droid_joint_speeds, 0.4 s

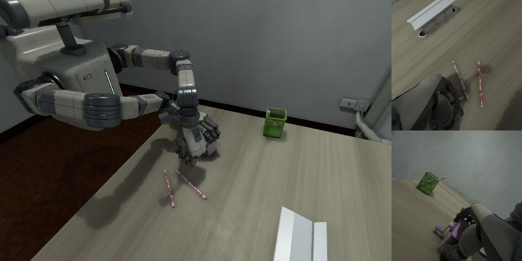R joints 94 1 -115 99 -155 86 -64, 504 79 56, 47 0 -88, 88 0 47, 62, tips 16 7 124, 22 76 125, 5 93 125, -12 89 122, -27 89 109. L joints 87 11 -91 71 89 -71 49, 470 -63 48, -48 -11 -87, -86 28 43, 0, tips 19 -37 107, 19 -52 109, 7 -45 63, -10 -43 56, -22 -42 51. Torso joints 431. Camera 733 -431 547, -37 68 -64, 90 44 -6

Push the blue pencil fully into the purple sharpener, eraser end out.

[0.01, -0.02, 0.02, -0.01, 0.01, -0.02, -0.01, 0.50, -0.003, -0.001, -0.001, 0.000, 0.000, 0.000, 0.000, 0.000, 0.000, 0.000, 0.000, 0.000, 0.000, 0.000, 0.000, -0.01, -0.03, 0.02, 0.00, -0.01, -0.01, 0.01, 0.99, 0.000, 0.000, 0.000, 0.000, 0.000, 0.000, 0.000, 0.000, 0.000, 0.000, 0.000, 0.000, 0.000, 0.000, 0.000, 0.000]
